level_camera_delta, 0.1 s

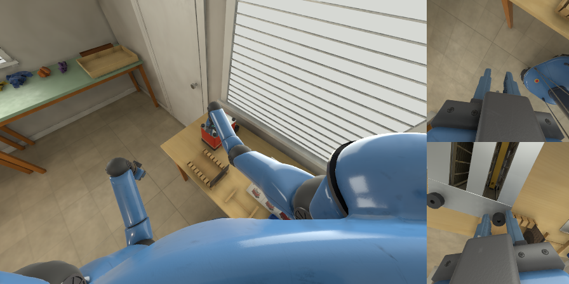R 7 753 577, 0 100 0, 97 0 -25, 31. L -386 713 285, -12 95 27, 90 22 -37, 28. Base. Camera 952, 0 83 56, 100 0 0

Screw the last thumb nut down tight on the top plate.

R500500500500496500500 L500500500 B500500500
